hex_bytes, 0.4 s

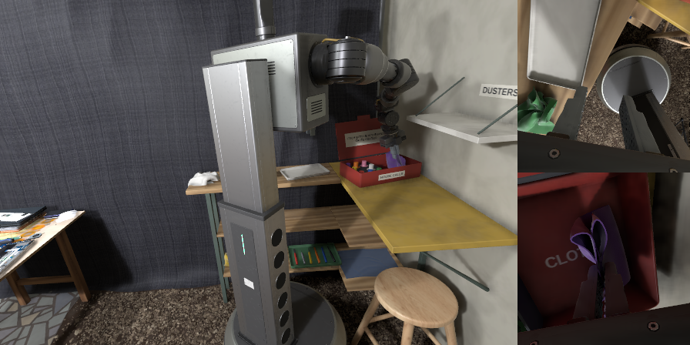R 651 454 1277, 30 95 7, 93 -31 21, 5. L 226 297 1268, 0 100 -1, 25 -1 -97, 37. Base. Camera 548, -3 36 93, 100 8 0

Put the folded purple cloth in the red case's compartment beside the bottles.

8006F58688227FE801F00800800800800800800A94800800800
